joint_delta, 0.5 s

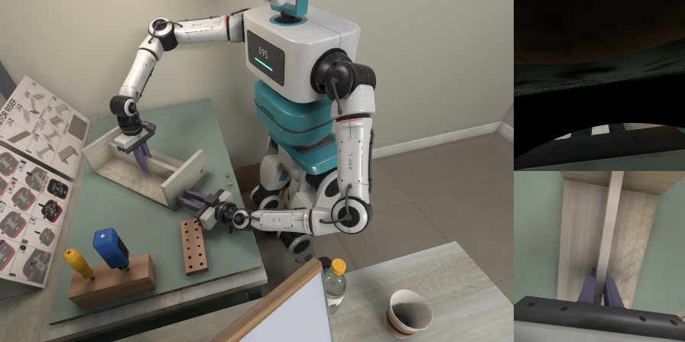R joints 90 29 -117 75 -82 64 -79, 541 -205 810, 1 0 -100, 85 53 1, 16. L joints 21 39 -62 90 -17 17 -127, 470 7 809, 47 -86 -17, 88 48 0, 25. Torso joints 377. Base. Camera 541 703 1534, -33 -65 -69, -88 48 -4

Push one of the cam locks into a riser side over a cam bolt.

R499499499501500500500484 L534587427594548432610505 B500500500
